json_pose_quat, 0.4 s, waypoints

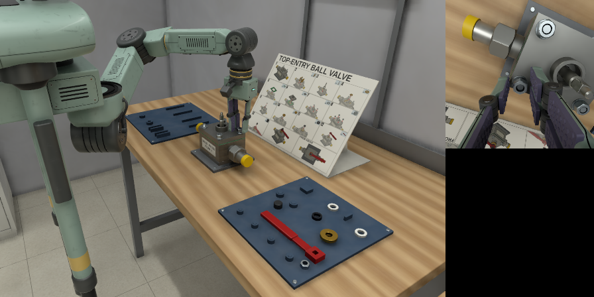R 621 -31 112, 0 1 -100, -38 93 1, 26. Base. Camera 73 -834 534, 46 76 -46, 85 -52 0
{"arm": {"position": [0.621, -0.031, 0.112], "rotation": [0.001, -0.194, 0.981, 0.003], "gripper": 0.026}, "base": [0.000, 0.000, 0.000]}

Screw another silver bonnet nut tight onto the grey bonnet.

{"arm": {"position": [0.622, -0.032, 0.112], "rotation": [0.000, -0.598, 0.801, 0.001]}}
